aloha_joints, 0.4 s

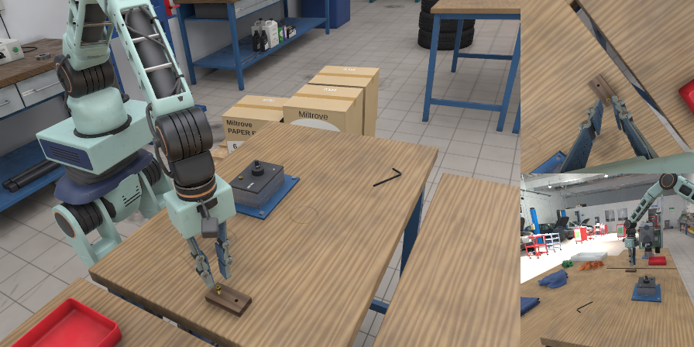R joints 15 45 -12 90 12 48 -6, 536 -211 950, -1 1 -100, -42 -91 -1, 22. Torso joints 437. Base. Camera 928 -588 1477, -49 69 -53, 85 52 -11
[0.256, 0.780, -0.205, 1.562, 0.202, 0.835, -0.112, 0.16, 0.437, 0.000, 0.000, 0.000]

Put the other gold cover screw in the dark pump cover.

[0.257, 0.782, -0.197, 1.573, 0.196, 0.813, -0.135, 0.16, 0.437, 0.000, 0.000, 0.000]
